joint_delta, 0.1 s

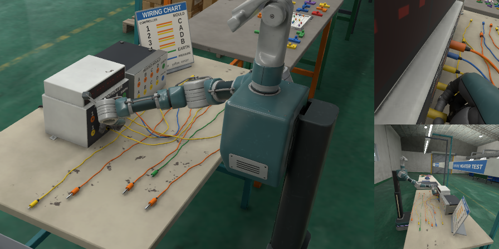R joints 59 24 -75 56 20 -84 141, 701 -254 891, 42 -5 -90, -5 -100 3, 0, tips 14 36 105, 18 57 108, 7 45 62, -10 43 56, -22 42 51. Torso joints 802. Base. Camera -222 1110 1948, 33 -78 -53, -90 -43 7

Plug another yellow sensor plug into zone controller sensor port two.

R497503501509499497500500t501506497i501493497m500500500r500500500l501499501 B500500500
